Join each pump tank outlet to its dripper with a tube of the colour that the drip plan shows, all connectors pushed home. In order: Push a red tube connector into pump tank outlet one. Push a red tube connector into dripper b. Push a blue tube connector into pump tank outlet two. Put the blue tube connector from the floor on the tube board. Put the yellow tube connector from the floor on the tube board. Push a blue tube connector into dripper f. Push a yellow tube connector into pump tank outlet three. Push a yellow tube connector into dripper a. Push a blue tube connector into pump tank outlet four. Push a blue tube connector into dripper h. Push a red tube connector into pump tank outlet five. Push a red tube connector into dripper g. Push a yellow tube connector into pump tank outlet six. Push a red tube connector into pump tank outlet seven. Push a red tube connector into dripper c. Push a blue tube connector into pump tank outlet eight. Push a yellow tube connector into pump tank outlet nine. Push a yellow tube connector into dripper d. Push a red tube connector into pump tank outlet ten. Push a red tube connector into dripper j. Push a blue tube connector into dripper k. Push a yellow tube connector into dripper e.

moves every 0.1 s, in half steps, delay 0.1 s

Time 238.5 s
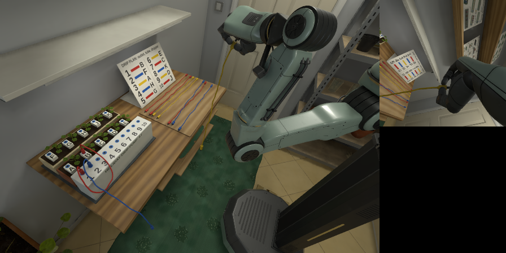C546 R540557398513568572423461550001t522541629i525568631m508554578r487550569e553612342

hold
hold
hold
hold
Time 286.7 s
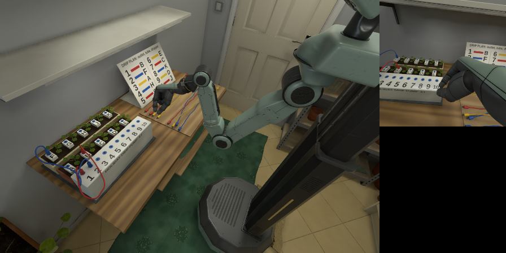C546 R478643415465587465426497567000t520545649i522568650m508552590r486548580e561673405

R552514589498496498500
R552516589
R552516589500498498500
R552514589499496496500
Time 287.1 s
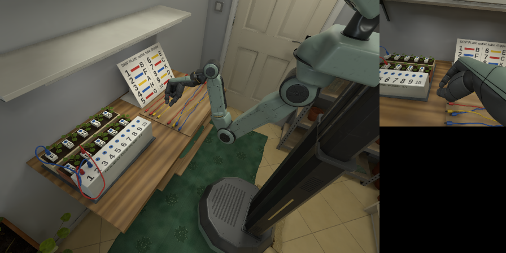C546 R490647435466586463424498565000t520545649i522568650m508552590r486548580e570674415

R554516591501496496500
R553516589505498497500
R555516587507500496500
R555518587509498496500
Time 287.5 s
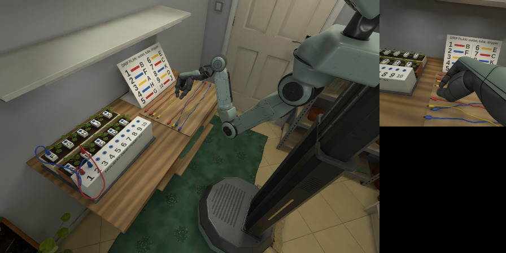C546 R502650455469588464423499563000t520545649i522568650m508552590r486548580e576673423

R555518585511498494500
R555518585514500491500
R554518583518500488500
R556520580519498486500
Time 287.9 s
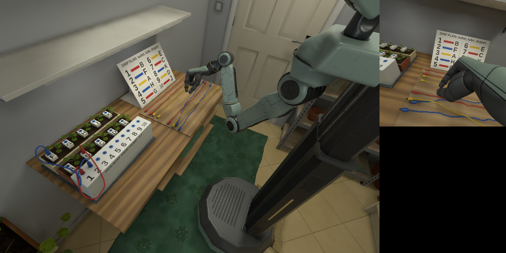C546 R515654475474592471422497562000t520545649i522568650m508552590r486548580e581672430

R556522580523498485500
R556522580525500482500
R557522578528500480500
R556522574531500481500
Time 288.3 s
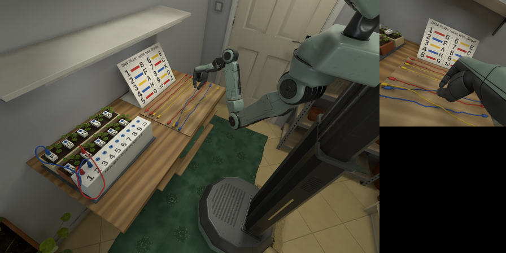C546 R529660493486598487421497561000t520545649i522568650m508552590r486548580e585670434

R554524572533502481500
R554524570533502481500
R553524568533500481500
R553526568535500480500
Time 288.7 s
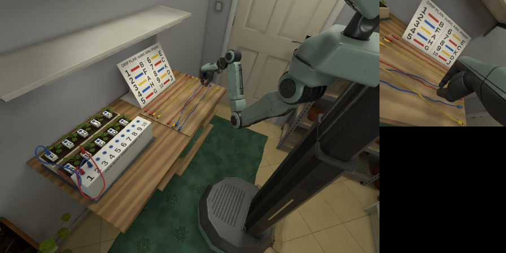C546 R542665511500599511420494560000t520545649i522568650m508552590r486548580e588671434

R551526569535500480500
R551524567533502481500
R551526567533502481500
R553526568535500480500
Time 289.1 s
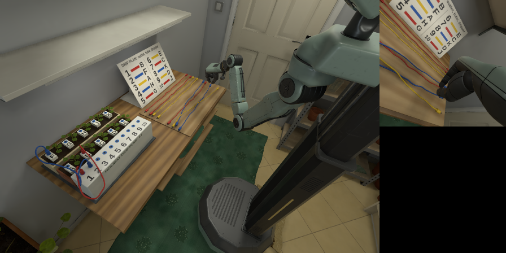C546 R554670527515593534419492558000t520545649i522568650m508552590r486548580e592674430

R553528568535500480500
R550526565533500481500
R531516542522500487500
R509506514
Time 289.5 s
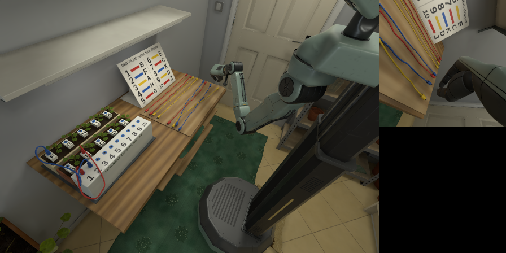C546 R567676542527580554418490556000t520545649i522568650m508552590r486548580e595676427

hold
hold
hold
hold
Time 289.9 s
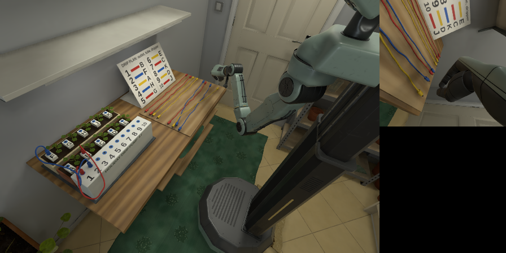C546 R567676543528579555418490556000t520545649i522568650m508552590r486548580e595676426

R500534498
R500568498
R500580498502502500500
R500574498
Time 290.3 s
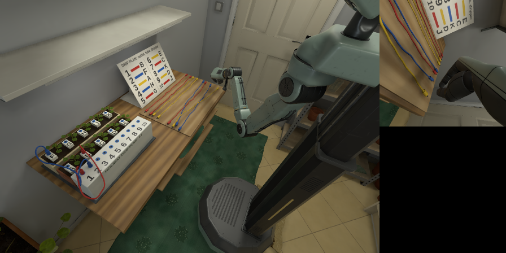C546 R567685543528579555418490556000t520545649i522568650m508552590r486548580e596678421

R499560496500500500500
R500538502
R509518514498494502500
R518506529496488503500
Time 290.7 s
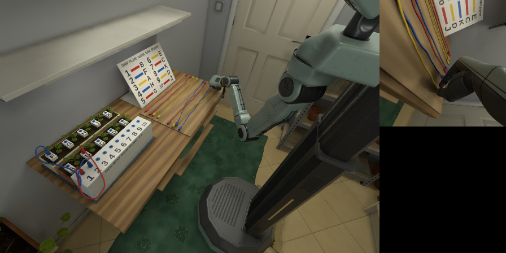C546 R567697543528579555418490556000t520545649i522568650m508552590r486548580e597679419

R522500538496488503500
R523498542496492503500
R521498541496494503500
R521498541496494501500
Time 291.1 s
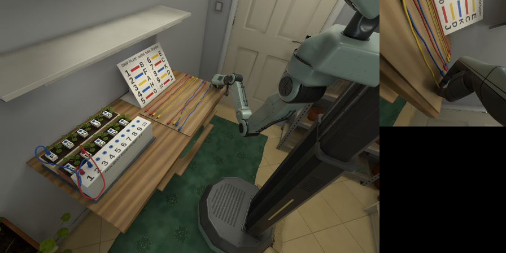C546 R572697552522580555414489550000t520545649i522568650m508552590r486548580e599675428

R523498542496496501500
R523498542496496503500
R522502538
R517504533t500498500i500501500
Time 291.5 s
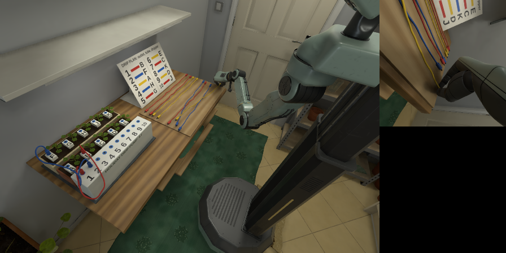C546 R577697561519582553412490547000t520545649i522568650m508552590r486548580e601670437

R510502518t500495500i500505500
R503498505t500492500i499508500
Rt500490500i499510500
Rt500492500
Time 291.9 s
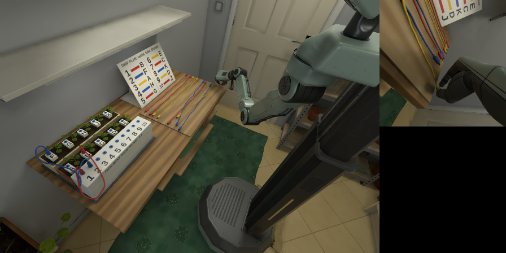C546 R579697565519582554412490547005t520539649i521574650m508552590r486548580e601669440

hold
hold
hold
hold
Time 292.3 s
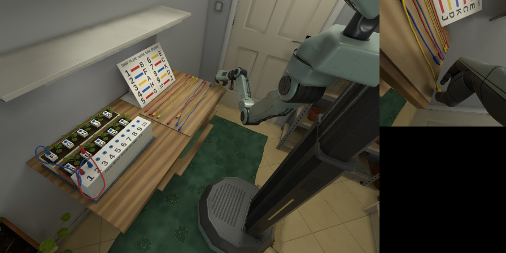C546 R579697565519582554412490547014t519533649i521579650m508552590r486548580e601669439

R502494502
R503490505
R503492505
R500498502
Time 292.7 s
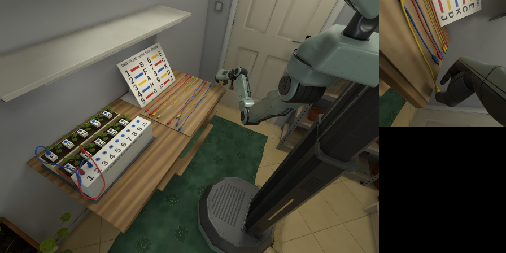C546 R579696565519582554412489547014t519533649i521579650m508552590r486548580e601669440

hold
hold
hold
R498506498508502490500
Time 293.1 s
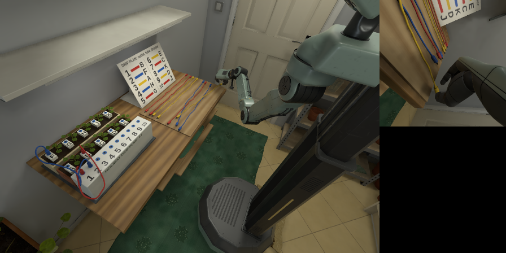C546 R579696565519582554412490547014t519533649i521579650m508552590r486548580e601668441

R496512499517504482500
R495514497520504479500
R496510499522504477500
R498514498522506477500
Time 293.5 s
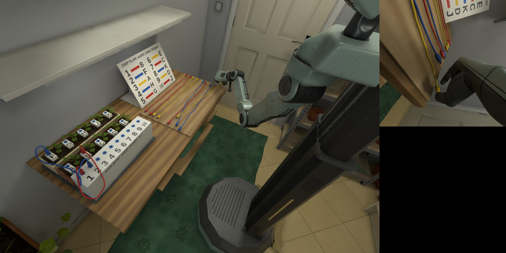C546 R579698566530572562413495548014t519533649i521579650m508552590r486548580e598672434

R496512499520506479500
R498506498512502487500
hold
hold
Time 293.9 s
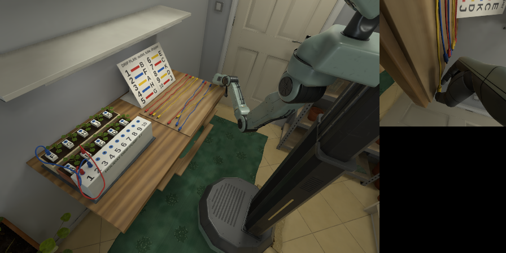C546 R579699566540560569414501550014t519533649i521579650m508552590r486548580e597674430

R500500500
Rt500502500i500499500
R500506498t500504499i500495499m500500499r500500499
R502510498t500501500i500498500r501500500
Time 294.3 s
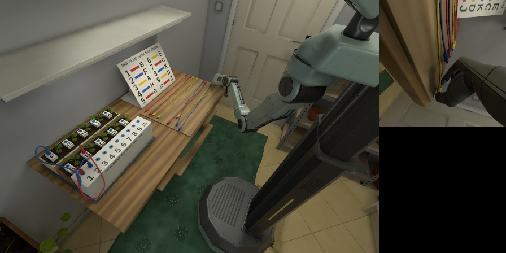C546 R579700566540560569414500550013t520534649i521579650m508552590r486548580e597674430

Rt500504500i500496500r501500500
Ri500496500r500500501
Rt500504500i501495500m500500501r499500500
Rt500504500i501495500
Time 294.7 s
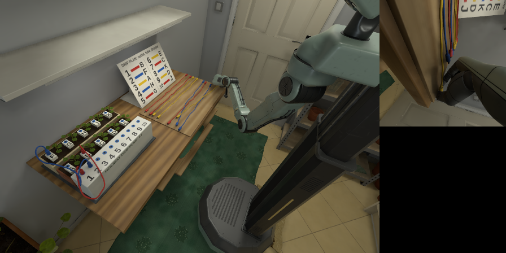C546 R579701565540561569414500550006t520538648i521573650m508552589r487548580e597674430

Ri501495500
Rt500504500i501495500
Rt500502499i500497499m500500499
Rt500506498i500494497m500500497r500500497
